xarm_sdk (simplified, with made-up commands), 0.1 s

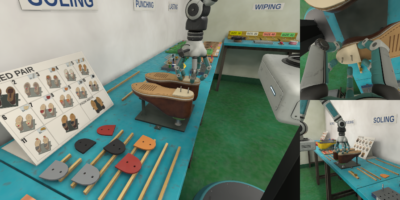R 403 -109 963, -1 -1 -100, 32 -95 1, 75, tips 0 -46 147, 43 -14 147, 27 37 147, -27 36 146, -44 -14 146. Base. Camera 293 574 1209, 36 -80 -48, -92 -40 -1
arm.set_servo_cartesian([402.6, -108.6, 963.4, 179.6, 0.6, 18.4])
arm.set_gripper_position(403)
arm.move_thumb(0.0, -45.9, 146.6)
arm.move_index(43.1, -13.9, 146.5)
arm.move_middle(27.0, 36.7, 146.8)
arm.move_ring(-26.7, 36.3, 146.5)
arm.move_little(-44.0, -14.1, 146.1)
base.move(0.0, 0.0, 0.0)

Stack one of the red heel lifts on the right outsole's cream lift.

arm.set_servo_cartesian([403.2, -106.8, 971.8, 179.5, 0.5, 18.4])
arm.set_gripper_position(391)
arm.move_thumb(0.0, -43.9, 146.6)
arm.move_index(41.1, -13.9, 146.5)
arm.move_middle(25.0, 34.7, 146.8)
arm.move_ring(-25.7, 35.3, 146.5)
arm.move_little(-43.8, -13.9, 146.1)
base.move(0.1, -0.2, 0.0)
